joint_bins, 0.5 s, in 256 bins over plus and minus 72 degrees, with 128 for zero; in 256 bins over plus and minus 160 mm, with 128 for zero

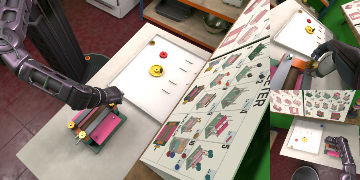R joints 83 78 -100 67 133 -60 -77, 453 -464 139, 0 0 -100, 66 76 0, 32, tips 9 14 105, 20 58 105, 5 58 105, -8 34 55, -18 33 50. Torso joints 673. Base. Camera 633 -744 802, -14 46 -88, 97 22 -4

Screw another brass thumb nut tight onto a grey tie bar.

126 133 130 128 130 125 123 68 129 129 128 128 128 128 128 128 128 128 128 128 128 128 128 128 128 128 128
